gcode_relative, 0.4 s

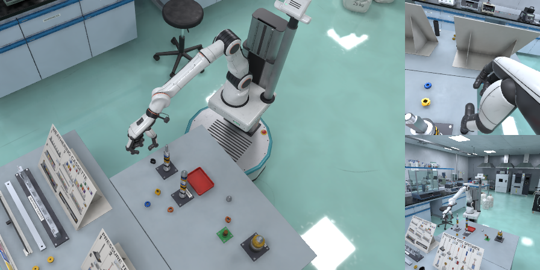R 743 -98 152, 20 35 -91, 86 -51 0, 26, tips 23 34 154, 24 100 156, 9 62 105, -14 57 94, -30 55 85. Base. Camera 1403 615 1805, -47 -28 -84, -61 79 8

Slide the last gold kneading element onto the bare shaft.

G91 G1 X20.6 Y27.7 Z-17.4 A0.1 B-0.2 C15.8 S25.7
